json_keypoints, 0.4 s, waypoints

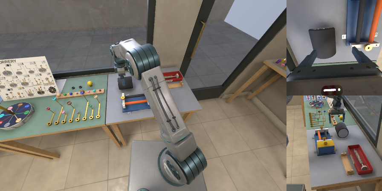R 593 318 142, -1 0 -100, -98 -21 1, 110. Base. Camera -1 152 695, 62 1 -79, 2 -100 0
{"arm": {"points": [593.9, 318.6, 262.3, 656.0, 332.0, 141.7, 529.4, 304.3, 143.0]}, "base": [0.0, 0.0, 0.000]}

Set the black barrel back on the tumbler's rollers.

{"arm": {"points": [636.8, 319.2, 248.0, 700.2, 332.4, 127.9, 573.1, 307.0, 128.0]}}
